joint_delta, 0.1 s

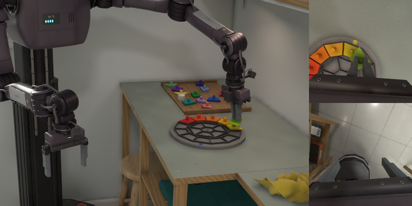R joints 7 -4 -1 92 -24 -100 25, 481 -168 810, 0 0 -100, 0 -100 0, 110. L joints 80 48 -104 49 -69 -1 -4, 559 502 858, 2 17 -99, 99 -13 0, 11. Torso joints 777. Base. Camera 1632 -748 1465, -74 59 -33, 61 79 3

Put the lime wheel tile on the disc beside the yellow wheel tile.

R499500500501500500500500 L480448505442502503533489
